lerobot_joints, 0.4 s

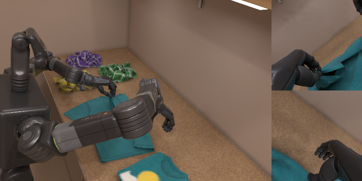R joints -46 145 56 97 92 -65 70, 561 -181 98, -20 5 -98, 96 -20 -21, 52, tips 15 13 125, 21 80 125, 4 81 125, -13 81 122, -28 83 109. L joints 82 58 -74 139 24 -74 73, 488 143 91, 45 -10 -89, -87 19 -46, 0, tips 16 -44 122, 22 -57 125, 4 -56 124, -12 -52 121, -28 -55 109. Torso joints 183. Base. Camera -27 -919 844, 45 72 -52, 87 -50 6
{"right_j1.pos": -46.5, "right_j2.pos": 144.8, "right_j3.pos": 55.8, "right_j4.pos": 97.2, "right_j5.pos": 92.2, "right_j6.pos": -64.8, "right_j7.pos": 70.3, "right_grip.pos": 54, "right_thumb_x.pos": 15.2, "right_thumb_y.pos": 13.4, "right_thumb_z.pos": 124.5, "right_index_x.pos": 21.0, "right_index_y.pos": 80.3, "right_index_z.pos": 125.3, "right_middle_x.pos": 3.8, "right_middle_y.pos": 80.6, "right_middle_z.pos": 125.5, "right_ring_x.pos": -12.5, "right_ring_y.pos": 80.9, "right_ring_z.pos": 121.9, "right_little_x.pos": -27.8, "right_little_y.pos": 82.8, "right_little_z.pos": 109.2, "left_j1.pos": 81.7, "left_j2.pos": 57.5, "left_j3.pos": -74.3, "left_j4.pos": 139.5, "left_j5.pos": 24.0, "left_j6.pos": -73.7, "left_j7.pos": 73.0, "left_grip.pos": 0, "left_thumb_x.pos": 16.2, "left_thumb_y.pos": -44.1, "left_thumb_z.pos": 122.2, "left_index_x.pos": 21.6, "left_index_y.pos": -57.4, "left_index_z.pos": 125.1, "left_middle_x.pos": 3.8, "left_middle_y.pos": -56.4, "left_middle_z.pos": 124.3, "left_ring_x.pos": -12.3, "left_ring_y.pos": -52.3, "left_ring_z.pos": 121.4, "left_little_x.pos": -27.6, "left_little_y.pos": -54.6, "left_little_z.pos": 109.4, "t1.pos": 182.5, "forward.pos": 0.0, "left.pos": 0.0, "turn_left.pos": 0.0}

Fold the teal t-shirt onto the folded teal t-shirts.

{"right_j1.pos": -46.2, "right_j2.pos": 144.7, "right_j3.pos": 55.9, "right_j4.pos": 97.2, "right_j5.pos": 92.3, "right_j6.pos": -65.0, "right_j7.pos": 70.2, "right_grip.pos": 54, "right_thumb_x.pos": 15.5, "right_thumb_y.pos": 13.3, "right_thumb_z.pos": 124.5, "right_index_x.pos": 20.9, "right_index_y.pos": 80.5, "right_index_z.pos": 125.3, "right_middle_x.pos": 3.8, "right_middle_y.pos": 80.7, "right_middle_z.pos": 125.4, "right_ring_x.pos": -12.5, "right_ring_y.pos": 81.1, "right_ring_z.pos": 121.9, "right_little_x.pos": -27.7, "right_little_y.pos": 83.0, "right_little_z.pos": 109.2, "left_j1.pos": 75.3, "left_j2.pos": 64.1, "left_j3.pos": -79.2, "left_j4.pos": 143.6, "left_j5.pos": 12.6, "left_j6.pos": -64.6, "left_j7.pos": 75.7, "left_grip.pos": 0, "left_thumb_x.pos": 16.8, "left_thumb_y.pos": -51.6, "left_thumb_z.pos": 119.3, "left_index_x.pos": 20.8, "left_index_y.pos": -49.5, "left_index_z.pos": 122.1, "left_middle_x.pos": 4.0, "left_middle_y.pos": -54.9, "left_middle_z.pos": 123.6, "left_ring_x.pos": -12.3, "left_ring_y.pos": -53.1, "left_ring_z.pos": 121.4, "left_little_x.pos": -27.6, "left_little_y.pos": -55.0, "left_little_z.pos": 109.4, "t1.pos": 181.1, "forward.pos": 0.0, "left.pos": 0.0, "turn_left.pos": 0.0}
